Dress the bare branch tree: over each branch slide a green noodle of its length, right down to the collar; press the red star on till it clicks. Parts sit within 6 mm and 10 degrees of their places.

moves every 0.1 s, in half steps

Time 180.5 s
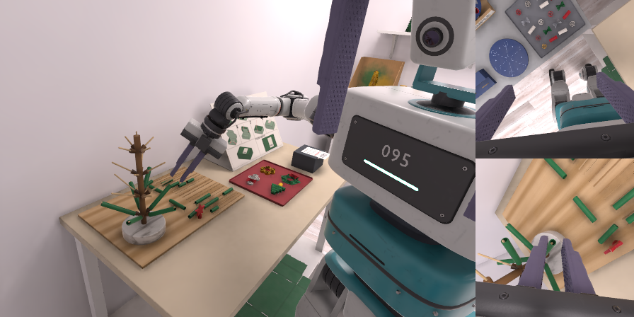C526 R461609436447585495585553497022e557563487 L529522298500600500459500591128e594478267

R580562550455548460500e576532491
R580562550459548458500e564524490
R576564548465544460500e551514490
R568562542473534466500e541512491
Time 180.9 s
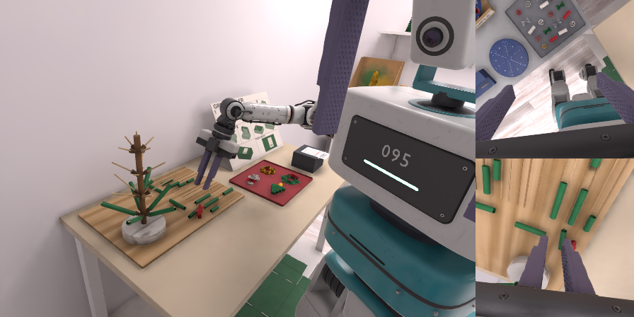C526 R481625448472593477585513449022e572569484 L529523297500600500459500591128e594478267

R544552527485520477500e526508494
R519538514495510489500e510504497
R506520505
R502506501501500498500
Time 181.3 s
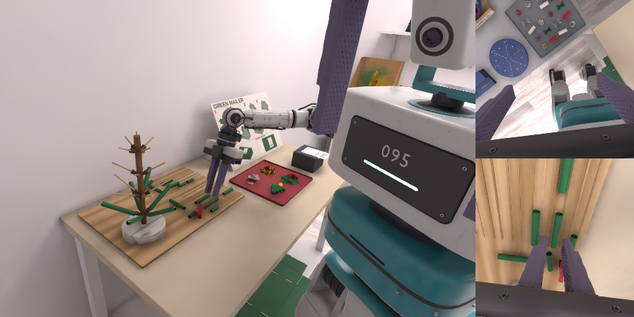C526 R487633452479594473580500440022e575570483 L529522297500600500459500591128e594478267

hold
R500500500500500500500
R500502500
R498512499
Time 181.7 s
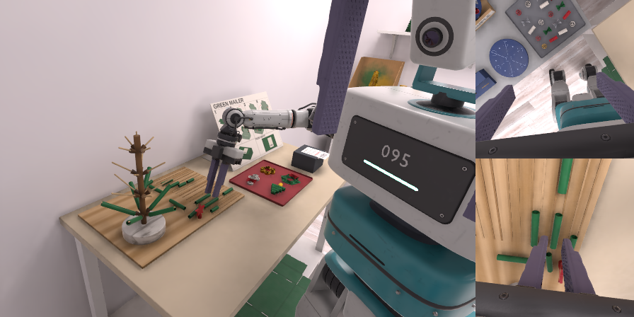C526 R487634452479594473580500440022e575570483 L529523297500600500459500591128e594478267

R498524499
R500528500
R500528500e501510496
R500520500
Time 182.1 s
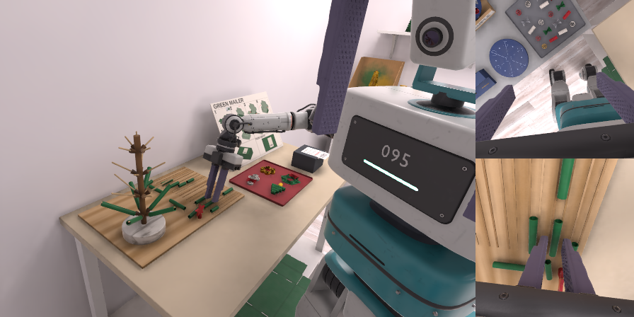C526 R487639451480594473580500440022e575571483 L529522297500600500459500591128e594478267

R500512500
R500506500
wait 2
R500500500500500500478
hold
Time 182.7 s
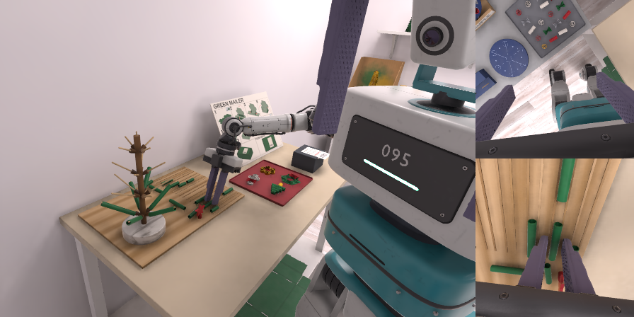C526 R487641451479594473580500440022e575572483 L529523297500600500459500591128e594477267

hold
hold
hold
hold
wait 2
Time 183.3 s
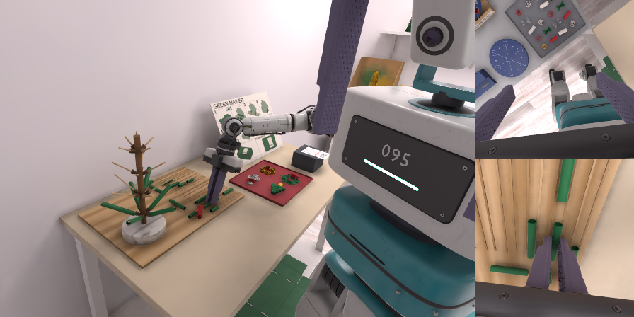C526 R487641451479594473580500440011e575572483 L529523297500600500459500591128e594477267

R500488500
R498472499498502499500
R493444485493510490500e477492508
R484416468484520478500e446486513
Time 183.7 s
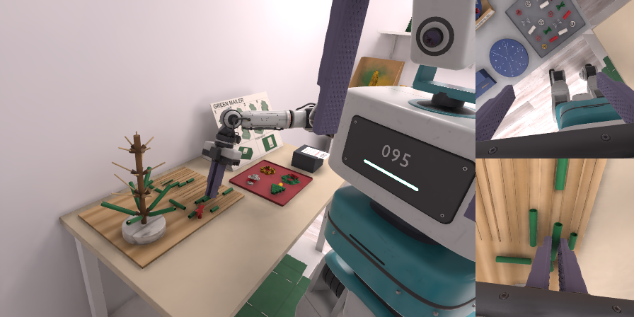C526 R487634450481594471578496437011e573570484 L529523297500600500459500591128e594478267

R473406448475534462500e411474517
R465408435468548449500e389462513
R465408430469558440500e385454505
R465408430475560435500e391444497
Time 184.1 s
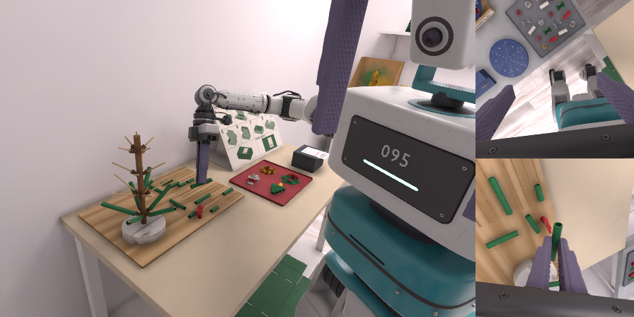C526 R480614437501589454544459421011e551563487 L529523298500600500459500591128e594478267

R466410431479554433500e397436489
R465416433481546437500e405440481
R469440448487532453500
R475466467493518473500
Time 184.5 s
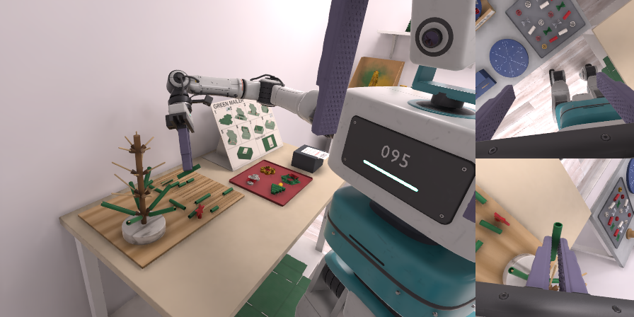C526 R471596423522576439491439421011e531550483 L529523297500600500459500591128e594478267

R486488485497508488500
hold
hold
R500500500
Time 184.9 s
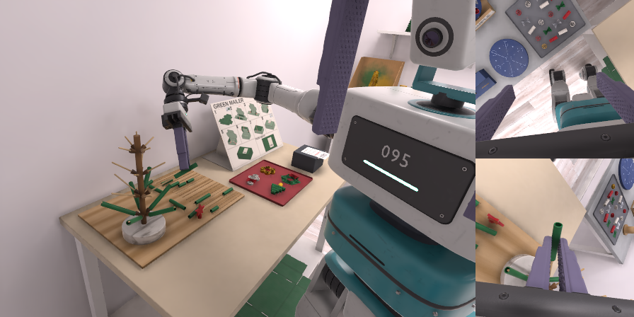C526 R470595422523575438487439422011e528548482 L529522297500600500459500591128e594478267

R498500499500500500500
R492504497
R486510495
R485512494
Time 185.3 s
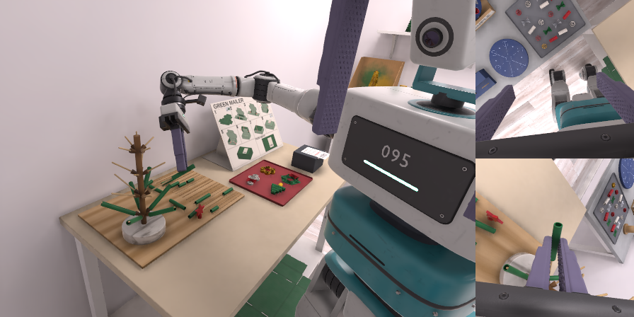C526 R469596421523575437487439422011e526547481 L529522297500600500459500591128e594478267

R484512495
R476514492
R467518491
R456526485
